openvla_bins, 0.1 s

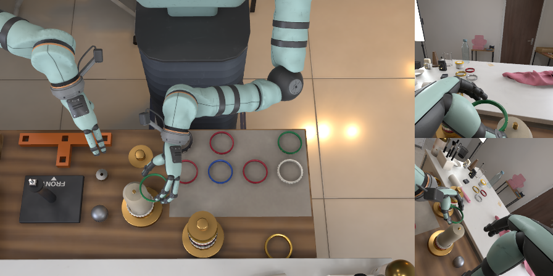R -244 -17 1050, 0 37 93, 35 87 -34, 81, tips 13 -10 103, 18 89 104, 3 90 105. L -127 110 1131, -62 63 47, -50 -77 39, 61, tips 13 -4 104, 17 -73 106, 3 -82 105. Base. Camera 1283, 0 -37 -93

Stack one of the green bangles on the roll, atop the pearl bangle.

127 128 128 128 128 128 255 128 128 128 128 128 128 128 128 128 118 129 128 128 130 130 183 128 128 128 128 128 128 128 128 128 128 128 128
